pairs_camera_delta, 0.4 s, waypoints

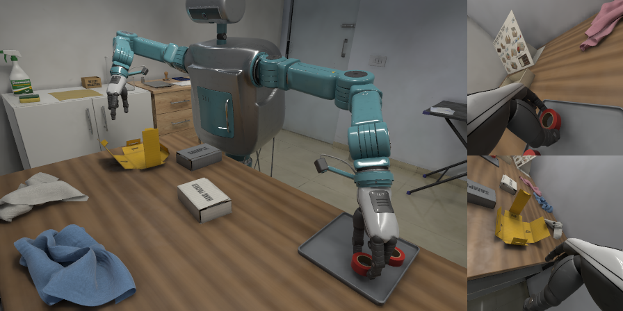R -432 -162 1064, -3 91 40, -13 40 -91, 56, tips 15 -2 124, 15 95 126, 7 44 74. L 240 194 512, -3 92 40, -5 -40 91, 23, tips 15 -20 124, 15 -72 125, 6 -43 65. Base. Camera 408, 3 -91 -40

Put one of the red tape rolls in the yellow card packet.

R: position x=+0 y=+0 z=+0 grip=+1 thumb thumb_x=+0 thumb_y=+1 thumb_z=+0 index index_x=+0 index_y=+0 index_z=+0 middle middle_x=+0 middle_y=+0 middle_z=+0 | L: position x=+2 y=-76 z=-34 rotation rx=-0.1 ry=-0.2 rz=+0.4 grip=-14 thumb thumb_x=+1 thumb_y=-9 thumb_z=-2 index index_x=+1 index_y=+10 index_z=-2 middle middle_x=+0 middle_y=-1 middle_z=-2 | base forward=+0 left=+0 turn_left=+0.0
